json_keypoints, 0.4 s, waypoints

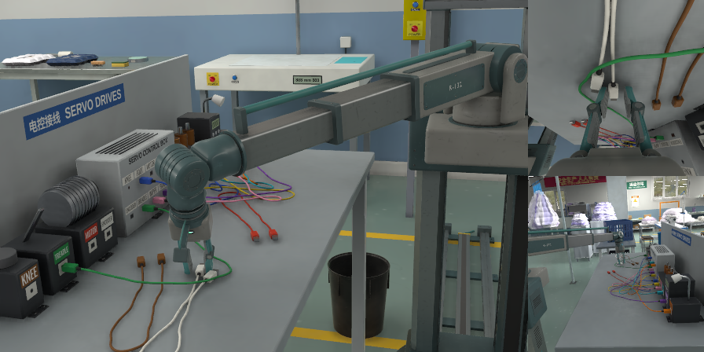R 666 -513 20, -36 -9 -93, 23 -97 0, 26. Base. Camera 1701 -56 537, -91 -28 -30, -28 96 -4
{"arm": {"points": [709.7, -502.1, 131.0, 660.6, -490.2, 19.7, 671.4, -535.1, 19.8]}, "base": [0.0, 0.0, 0.000]}

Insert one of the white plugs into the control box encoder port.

{"arm": {"points": [715.4, -501.0, 131.0, 666.5, -489.0, 19.7, 677.2, -533.9, 19.7]}, "base": [-0.1, 0.0, 0.000]}
